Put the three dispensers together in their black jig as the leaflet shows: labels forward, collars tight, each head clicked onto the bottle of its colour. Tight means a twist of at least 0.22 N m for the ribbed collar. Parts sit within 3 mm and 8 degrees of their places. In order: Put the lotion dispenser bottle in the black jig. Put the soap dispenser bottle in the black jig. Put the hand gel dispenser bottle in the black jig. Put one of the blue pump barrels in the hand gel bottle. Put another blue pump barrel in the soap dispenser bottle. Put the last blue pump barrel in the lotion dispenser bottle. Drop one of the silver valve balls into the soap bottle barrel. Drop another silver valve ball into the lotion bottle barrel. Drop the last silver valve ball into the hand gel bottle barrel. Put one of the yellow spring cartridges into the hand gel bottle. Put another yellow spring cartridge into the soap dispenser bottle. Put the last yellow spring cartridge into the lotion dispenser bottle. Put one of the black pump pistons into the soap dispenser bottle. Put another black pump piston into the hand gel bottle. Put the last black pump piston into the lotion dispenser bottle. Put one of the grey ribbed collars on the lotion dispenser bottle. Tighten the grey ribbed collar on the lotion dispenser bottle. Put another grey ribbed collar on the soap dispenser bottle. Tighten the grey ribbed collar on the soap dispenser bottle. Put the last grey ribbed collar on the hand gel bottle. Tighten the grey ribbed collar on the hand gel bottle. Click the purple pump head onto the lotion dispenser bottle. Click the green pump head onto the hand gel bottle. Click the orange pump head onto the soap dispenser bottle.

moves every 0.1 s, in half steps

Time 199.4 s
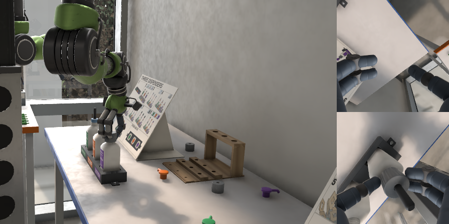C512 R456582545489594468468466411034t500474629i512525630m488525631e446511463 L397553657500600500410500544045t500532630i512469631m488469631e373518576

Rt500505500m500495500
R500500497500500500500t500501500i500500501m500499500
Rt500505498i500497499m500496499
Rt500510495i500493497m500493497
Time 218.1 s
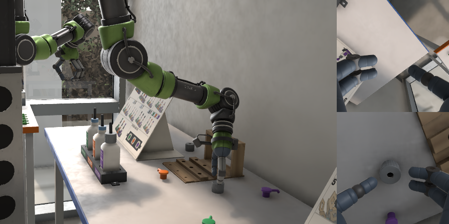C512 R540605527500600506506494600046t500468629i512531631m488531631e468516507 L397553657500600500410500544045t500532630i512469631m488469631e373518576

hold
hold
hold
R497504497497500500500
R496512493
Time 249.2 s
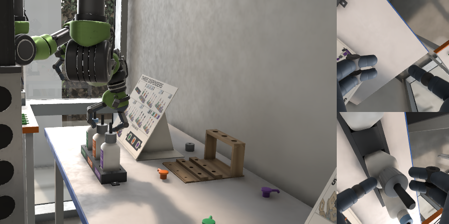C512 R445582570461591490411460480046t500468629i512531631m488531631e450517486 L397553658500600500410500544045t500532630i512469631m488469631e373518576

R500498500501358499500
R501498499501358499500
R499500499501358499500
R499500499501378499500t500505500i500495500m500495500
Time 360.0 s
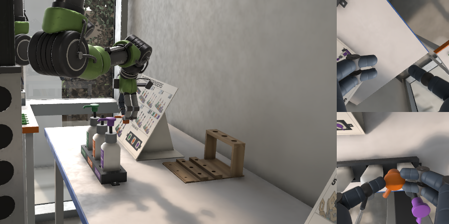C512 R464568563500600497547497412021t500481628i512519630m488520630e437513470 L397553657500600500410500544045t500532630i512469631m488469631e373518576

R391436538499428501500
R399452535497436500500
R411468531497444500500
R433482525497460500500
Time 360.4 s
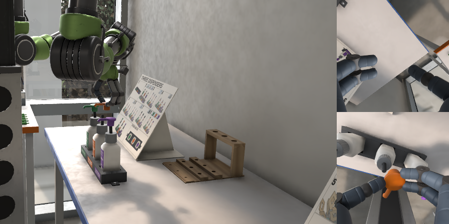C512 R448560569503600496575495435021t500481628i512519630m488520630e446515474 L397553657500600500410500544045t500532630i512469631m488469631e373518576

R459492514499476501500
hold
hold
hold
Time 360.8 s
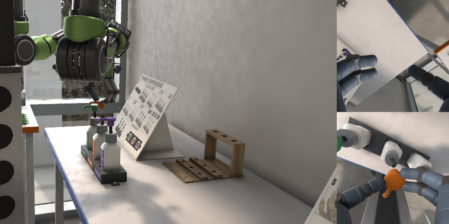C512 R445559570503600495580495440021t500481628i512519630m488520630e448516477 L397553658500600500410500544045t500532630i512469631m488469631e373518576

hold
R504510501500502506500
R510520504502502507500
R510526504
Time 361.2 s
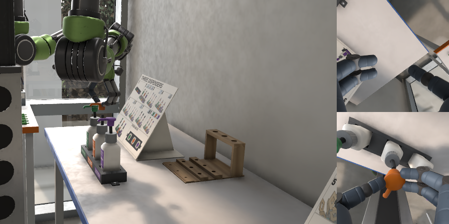C512 R446561571500600496580497439021t500481628i512519630m488520630e448516477 L397553657500600500410500544045t500532630i512469631m488469631e373518576

R506524503
R501520499
R500514497500500500500t500514493i500488494
R498512496
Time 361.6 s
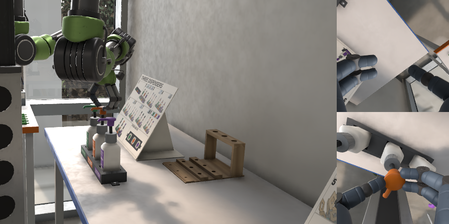C512 R446565571499600496580498439021t500481628i512519630m488520630e447516477 L397553657500600500410500544045t500532630i512469631m488469631e373518576

R499510499
hold
R499502499
hold
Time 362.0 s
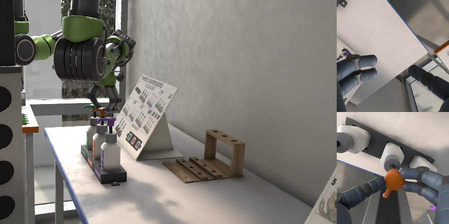C512 R446566571499600496580498439021t500481628i512519630m488520630e447516477 L397553657500600500410500544045t500532630i512469631m488469631e373518576

hold
hold
R496504499497500506500
R493508499495500509500
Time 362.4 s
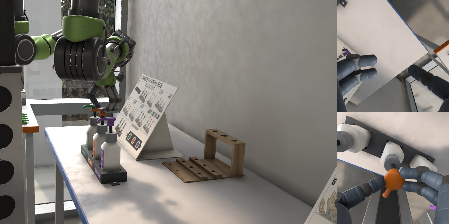C512 R446566571498600495580499439021t500481628i512519630m488520630e447516478 L397553657500600500410500544045t500532630i512469631m488469631e373518576

R494512500
R496514499
R497518497
R498520496
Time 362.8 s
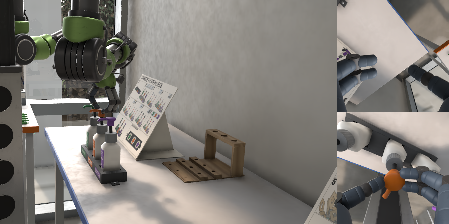C512 R445567571495600494580500439021t500481628i512518629m488520629e447516479 L397553657500600500410500544045t500532630i512469631m488469631e373518576

R500520497
R501520496
R501518496
R500514494
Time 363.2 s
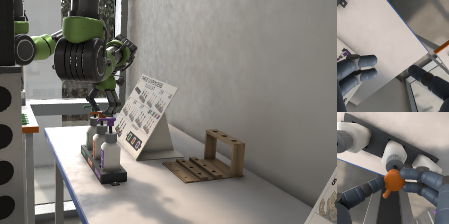C512 R445569571495600494580500439021t500481628i512518629m488520629e447516479 L397553657500600500410500544045t500532630i512469631m488469631e373518576

R498502496
R500490494
R498484496
R498480496
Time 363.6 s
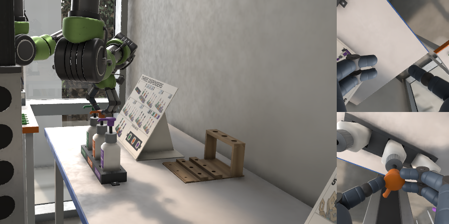C512 R445567571495600493580500439021t500481628i512518629m488520629e447516479 L397553657500600500410500544045t500532630i512469631m488469631e373518576

R500482497
R500488497
hold
hold
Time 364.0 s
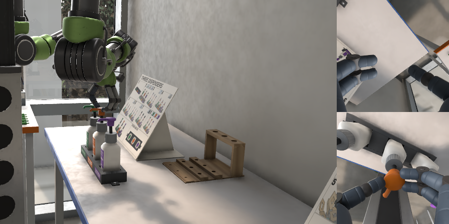C512 R445566571495600494580500439021t500481628i512518629m488520629e447516479 L397553657500600500410500544045t500532630i512469631m488469631e373518576

hold
R499504501501500496500
R499510501504500493500
R499512501
R499512499501500499500
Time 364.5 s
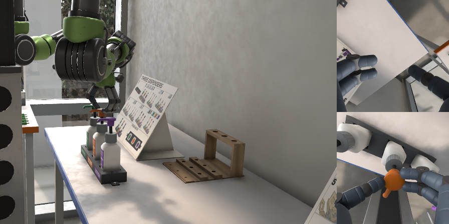C512 R445567572498600495579498439021t500481628i512518629m488520629e447516478 L397553658500600500410500544045t500532630i512469631m488469631e373518576

R499508499496500510500
R499504499492500520500t500511494i500491496m500489495
R500500497494500519500t500504499i500497499m500496499
Rt500499500i500501500m500501500
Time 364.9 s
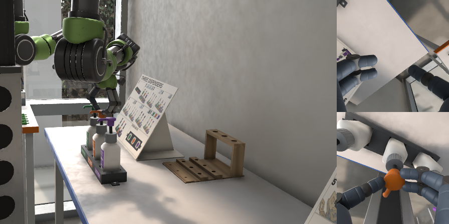C512 R445568571492599492579502439021t500481629i512518629m488520629e447516481 L397553657500600500410500544045t500532630i512469631m488469631e373518576

Rt500498500i500502500m500502500
Rt500497499i500503500m500503500
R500496497t500496499i500504500m500504500
R499488499t500490500i500510501m500510500
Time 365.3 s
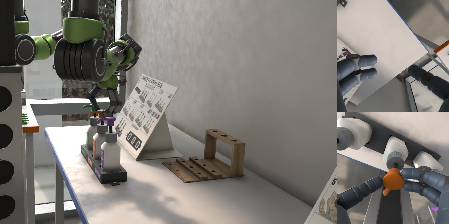C512 R445568571489599491579504439029t500477629i512521629m488523630e447516481 L397553657500600500410500544045t500532630i512469631m488469631e373518576

R499478499501500493500t500492500m500507500
R497470497504500487500t500495501
R497476497504500487500i500502501m500501501
R497486497504500493500i500501501
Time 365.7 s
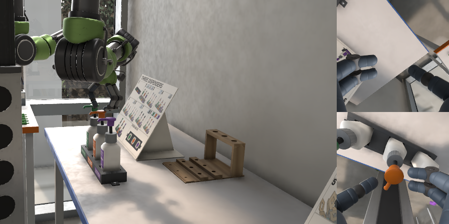C512 R445564571493599492580501439043t500469629i512529630m488530630e447516480 L397553658500600500410500544045t500532630i512469631m488469631e373518576

hold
R500498497
hold
hold
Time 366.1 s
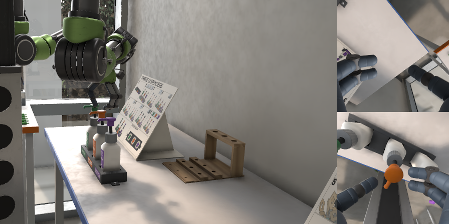C512 R445563571495600494580500439044t500469629i512530631m488530631e447516479 L397553657500600500410500544045t500532630i512469631m488469631e373518576

R498510496507500493500
R498520493514500488500
R498522493
R498518496508500494500t500504500i500496500m500495500
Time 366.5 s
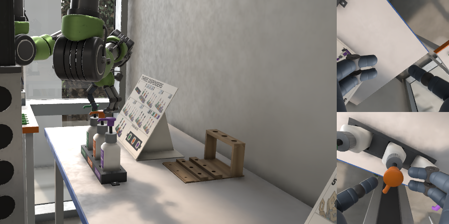C512 R445566571500600499580499439044t500469629i512530631m488530631e447515476 L397553658500600500410500544045t500532630i512469631m488469631e373518576

R500514497t500505500i500495500
Rt500505500i500495500m500495500
Rt500505500i500495500m500495500
R499500499t500505500i500495500m500495500
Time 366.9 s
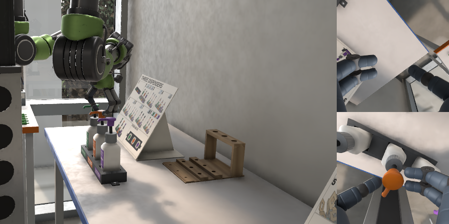C512 R445568571501600500579499439033t500475629i512525631m488525631e447515475 L397553657500600500410500544045t500532630i512469631m488469631e373518576

Rt500505500i500495500m500495500
Rt500505500i500495500m500495500
R499496499501496496500t500501500i500495500m500498500
R500494500504494493500t500503498i500498499m500497498
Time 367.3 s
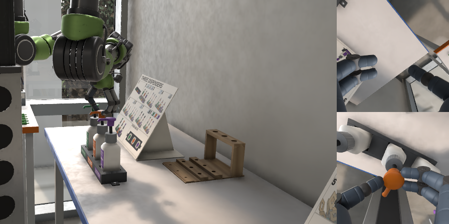C512 R445567571502600500580499440025t500478630i512520631m488521631e447515475 L397553657500600500410500544045t500532630i512469631m488469631e373518576

R500498500t500510494i500494496m500493496
R500502500501498499500t500516490i500490494m500488494
R500504497496500510500t500517490i500488494m500487494
R500504497491500519500t500512494i500491496m500490496
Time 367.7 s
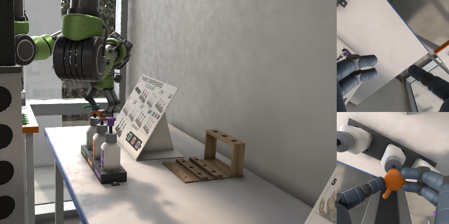C512 R445568571500600500581500441021t500481627i512520630m488520630e447515475 L397553657500600500410500544045t500532630i512469631m488469631e373518576

R500500497492500517500t500503499i500497499m500497499
Rt500498501i500501500m500501500
R500498497499500504500t500497501i500502500m500502500
Rt500496500i500503500m500503500
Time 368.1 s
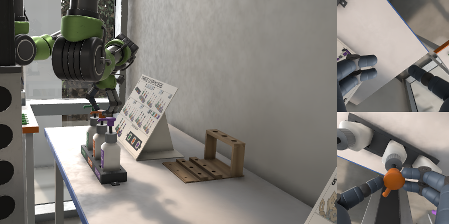C512 R445568571494600497581503441026t500478629i512521630m488522631e446516477 L397553658500600500410500544045t500532630i512469631m488469631e373518576

R499494499t500496500i500504500m500504500
R499488499t500491500i500509500m500508500
R499478499504500493500t500493501i500507500
R499472499507500487500
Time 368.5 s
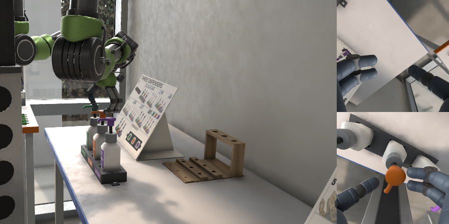C512 R445566571496600498581502441041t500470629i512529630m488529631e446516477 L397553657500600500410500544045t500532630i512469631m488469631e373518576

R497476497505500488500
Rt500499500
hold
hold
hold
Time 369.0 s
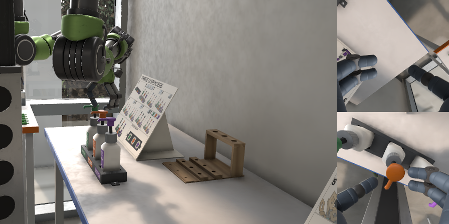C512 R445563571500600500581500441044t500469629i512530630m488530631e447515475 L397553657500600500410500544045t500532630i512469631m488469631e373518576

R501510499
R501520499
R499526501
R496526504
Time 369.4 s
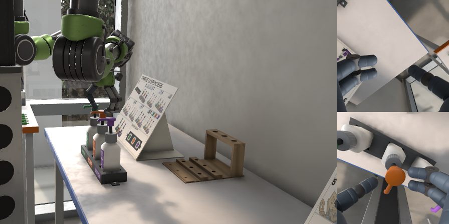C512 R445566571500600500581500441044t500469629i512530630m488530631e447515475 L397553657500600500410500544045t500532630i512469631m488469631e373518576

R495518506
R493508504
R494502503501500499500
R496500502
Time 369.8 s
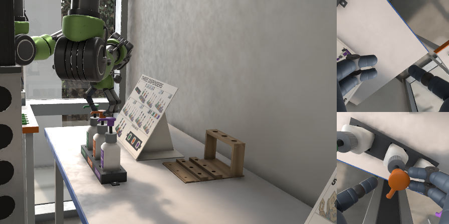C512 R444568572500600500581500441044t500469629i512530630m488530631e448515476 L397553657500600500410500544045t500532630i512469631m488469631e373518576

hold
hold
hold
R501498496
R504498493
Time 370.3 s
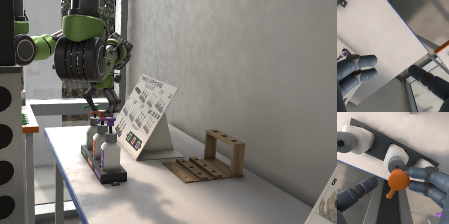C512 R444568572500600500581500441044t500469629i512530630m488530631e448515476 L397553657500600500410500544045t500532630i512469631m488469631e373518576

R505492491
R505484494
R503472497
R501466499
